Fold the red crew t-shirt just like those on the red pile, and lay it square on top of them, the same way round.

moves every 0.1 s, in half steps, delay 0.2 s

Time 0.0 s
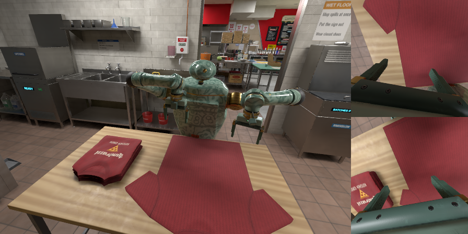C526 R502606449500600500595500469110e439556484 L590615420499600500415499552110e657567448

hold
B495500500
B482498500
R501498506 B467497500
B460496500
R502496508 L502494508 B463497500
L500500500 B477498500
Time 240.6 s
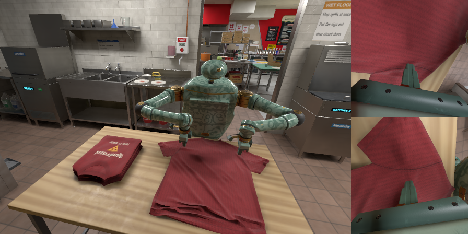C526 R517659463504597523519477595000e449602481 L601659447505597523519477595000e669599450

R499512504 L499512504
R501512503501500498500 L501510503
R501510503503500499500 L501510503
R501508503 L501508503
R499508502 L499508502503500499500
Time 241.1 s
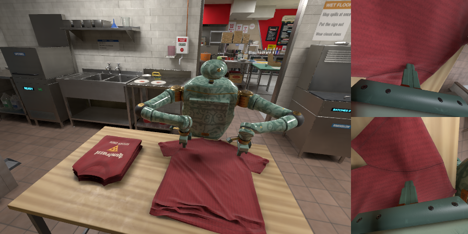C526 R517663465505597524519475595000e449605481 L602663448505597525519475595000e669601450

R499506502
L499500502500500500500
L502498501
hold
L500500500
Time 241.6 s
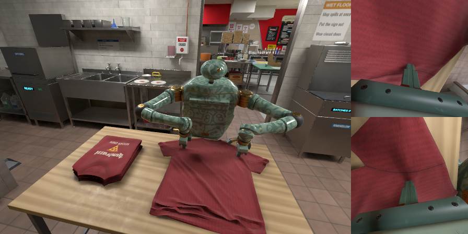C526 R517665465505597525519474595000e449606481 L601664448505596526519474595000e669602449

R500504500 L499504502
R502510501 L499508502
R501514503 L502512501
R501514503 L502514501
R499514502 L501514503
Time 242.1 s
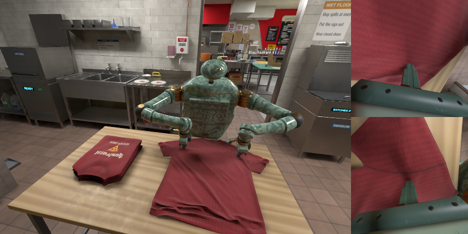C526 R517666465505597525519474595000e449606481 L601665448505597525519474595000e669602450

R502510501 L501510503
R501506503503500499500 L501506503503500499500
R499502504506500499500 L500504507
R499500509506500499500 L499504512506500499500
R500500514506500499500 L499504519507500497500
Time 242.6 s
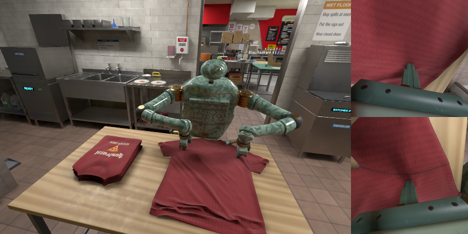C526 R517669465505596526519474595000e449608481 L602668448505596526519474595000e669604450

R498500521506500499500 L500504524507500497500
R498500525507500497500 L500504532508502498500
R496502531508500498500 L498504538508500498500
R496502534507500500500 L498504542508500498500
R496500538507500500500 L497504547507500500500
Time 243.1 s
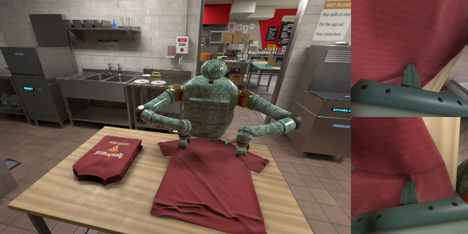C526 R517669469506595531518469593000e448609483 L601668453506595530518469593000e668604449

R495500540507500497500 L497504551507500500500
R493500542507500497500 L497502554508500498500
R494500544507500500500 L497502554
R494500544507500500500 L497502554506500499500
R494500544506500499500 L497502554506500499500
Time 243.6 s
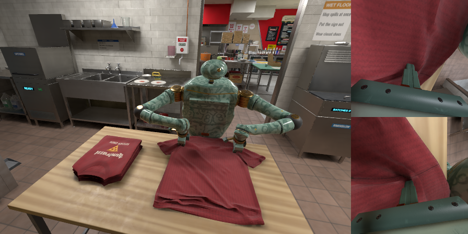C526 R515669478507593536518463591000e445610486 L601668463507593536518464591000e668605450

R495500543506500499500 L496502548506500499500
R496500538 L496502545506500499500
R496500534504500501500 L498502542506500499500
R496500527 L500502536506500499500
R498500518503500499500 L500502522
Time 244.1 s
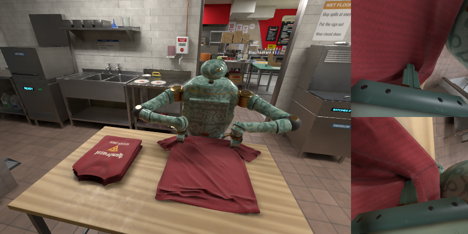C526 R514669488508591540518459590000e442612491 L600668475508592539517460590000e667607449

hold
L499502504
hold
hold
hold
L501502503
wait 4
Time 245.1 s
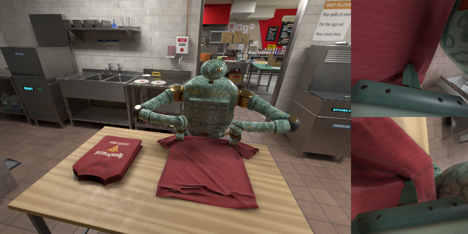C526 R513669492508591541518458589000e441612492 L600668480508591541517458589000e666607449

R500492500 L501494503
R500482500498500499500 L499484502499500502500
R500476500497500501500 L498476499
R498474499 L499474497497500501500
R499472494497500501500 L500472493
R498470492 L500472490
R498472492497500501500 L496472488497500501500
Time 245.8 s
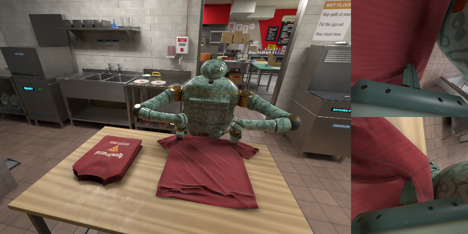C526 R513664492508591540518459589000e441610492 L599664480508591540518459590000e667605448

R498474489497500501500 L496474485496500499500
R497476483494500501500e500476493 L496476478494500501500
R495478472492500502500 L495480468492500502500
R490480457489500502500 L494480452489500502500
R487480441489500502500 L491480438489500502500
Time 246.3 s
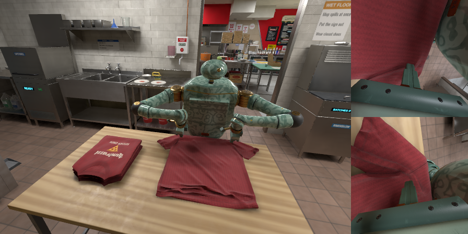C526 R513657488508592537518462591000e440605491 L599657476507592538518462591000e666599447

R483480425488500504500 L489480420487500501500
R482480413488500504500 L488482407487502501500
R479482403486500503500 L488484397486500503500
R478484398486500503500 L487486392486500503500
R476486394486500503500 L487488387486500503500
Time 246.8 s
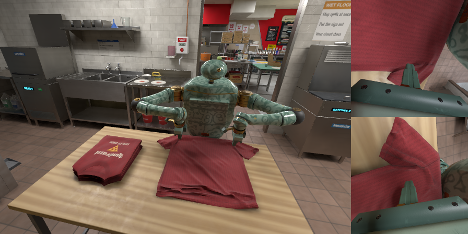C526 R509652472505596528519472594000e441598488 L596652458506596528519471594000e665594446

R476490394486500503500 L486490389486500503500
R477494399486500503500 L488494397486500503500
R479496406486500503500 L489496406486500503500
R481500414488500504500 L491502414487500501500
R481504422489500502500 L491506421490500500500
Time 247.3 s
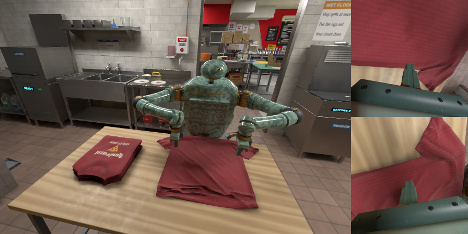C526 R503649445504598517519482597000e446593482 L592649430503598517519482597000e660593443

R481506424492500502500 L492508427492500502500
R482508427492500502500 L492508429492500502500
R484512431492500502500 L495512433492500502500
R485514434492500502500 L494514438493500500500
R486514439493500503500 L495516441493500500500
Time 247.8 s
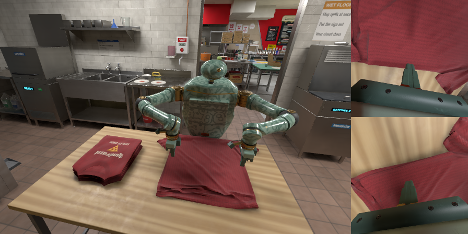C526 R498649424502600510519490598000e452592476 L590650409502600510519490598000e653595439

R486516442493500503500 L494516445493500500500
R487516448493500500500 L495516451493500503500
R488516450493500500500 L497516454494500501500
R489516456494500501500 L497516459494500501500
R491516460496500502500 L496514463494500501500
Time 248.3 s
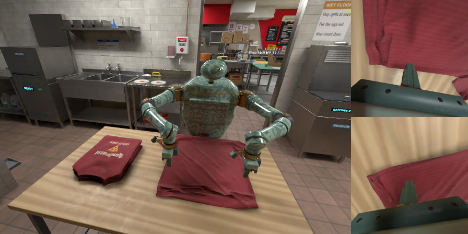C526 R494653409501600504520496598000e460594470 L588653394501600504519496598000e645598437

R492514466494500501500 L497514469494500501500
R493512471 L498512474496500499500
R494506484 L499506484
hold
hold
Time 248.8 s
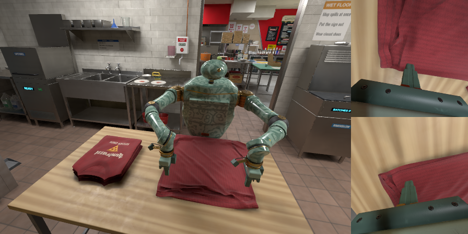C526 R491657398500600501519499598000e467596466 L588657384500600501519499598000e639601436

hold
R499508497497500501510 L501508498497500501510
R498518492497500501509 L501518496497500501509
R496526488496500502500 L499526494496500502500
R495532487494500501504 L497530491494500501504
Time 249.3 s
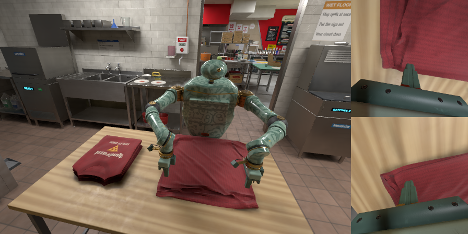C526 R491658397500600500519500598009e468597466 L587658383500600500519500598006e638602435

R493534485494500501500 L500532490494500501500
R493532485494500501504 L498530492494500501504
R496530488494500501500 L497526493
R497522491 L497520493497500501500
R496512495 L499510497497500501500
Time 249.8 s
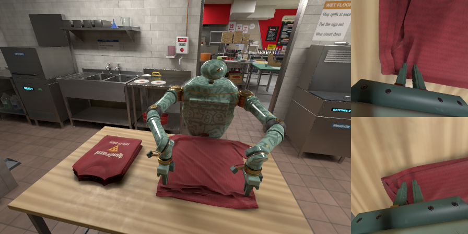C526 R489666394499600496519504598016e471602465 L587666381499600496519504598015e637606436

R498504499499500502497
R500504500500500500509 L500506500
hold
hold
hold
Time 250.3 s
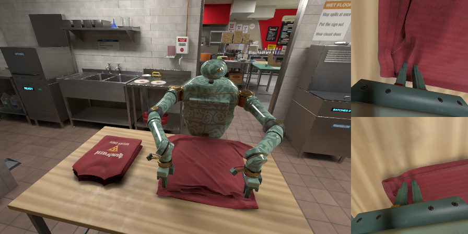C526 R488669392499600494519506598014e472603465 L587668380499600494519506598015e637608436

hold
R499502497499500502508 L499506497500500500507
R499502494499500502515 L499506494500500500514
R498502492500500500500 L498504492
R498504492500500500507 L500506493498500499508
R497504491 L500506490
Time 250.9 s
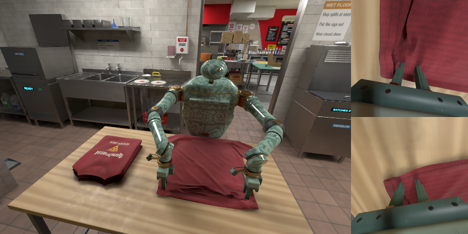C526 R488669392498600494519506598029e472603464 L586668379499600494519506598028e636608436

R498502492500500500507 L500506493500500500507
R498502492 L500506490
R498502492500500500507 L498506492498500499507
R497502491 L498506492
R498502492497500501506 L498506492498500499506
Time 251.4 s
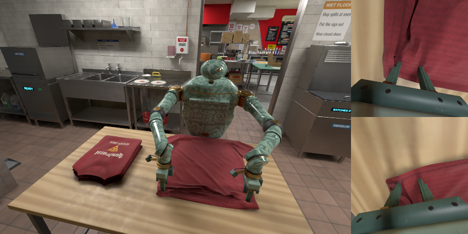C526 R488669390499600494519506598044e476603463 L586668377499600495520506598043e633608436

R498502489 L500506490
R497502491499500502507 L498506492499500502507
R500504490 L500506490
R498504492500500500507 L500506493497500501507
R497502491 L498504492
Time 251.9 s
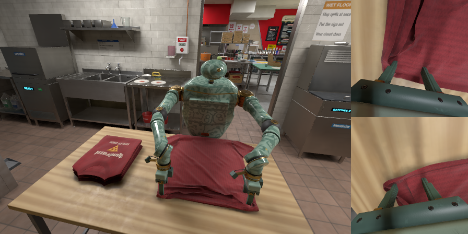C526 R487669388499600494519506598064e479603462 L586667375499600494520506598064e631608435

R498502492497500501507 L498506492498500499507
R498502489 L498506489
R498504489499500502507 L500506490498500499507
R498504489 L500504490
R500504490499500502507 L501504491497500501506
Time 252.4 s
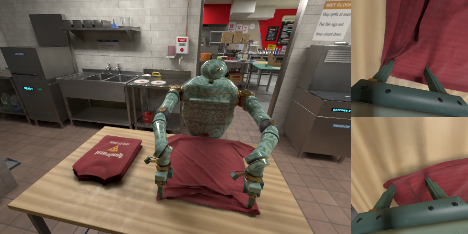C526 R487668386499600494519507598078e483603460 L585667373499600494520506598078e628607435

R498504489 L500504490
R498504492e569504491 L498504492
R499504494e558504493
Re528502498
hold
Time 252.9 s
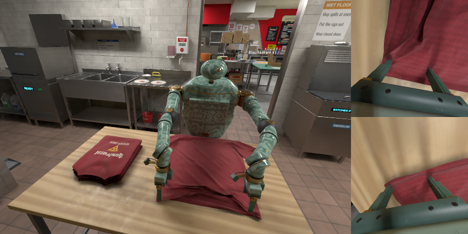C526 R487668384499600494519506598092e496604458 L585667371499600494520506598092e625607435

hold
hold
hold
hold
R499496494e487498501 L501498498
R499488494e469494503 L502490501
